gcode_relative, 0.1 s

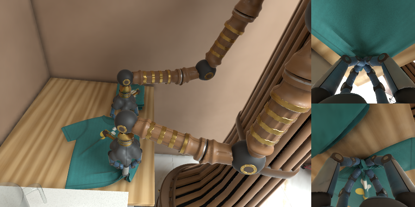R 584 -112 15, 0 0 -100, -25 97 0, 30, tips 0 -27 174, 23 0 172, 0 23 172, -23 0 172. L 509 201 44, -1 0 -100, 28 -96 0, 5, tips 0 13 174, 5 1 169, 3 -11 173, -12 -1 174. Camera 415 692 827, 1 -77 -63, -99 -10 12

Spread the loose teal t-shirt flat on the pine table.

T1 G91 G1 X-0.3 Y0.0 Z-0.5 A0.0 B0.0 C0.0 S24.0
T1 M100 (thumb) 0.0 2.1 0.2
T1 M100 (index) -1.5 0.0 -0.1
T1 M100 (ring) 1.0 0.0 0.1
T2 G91 G1 X0.0 Y0.0 Z0.0 A0.0 B0.0 C0.0 S0.0
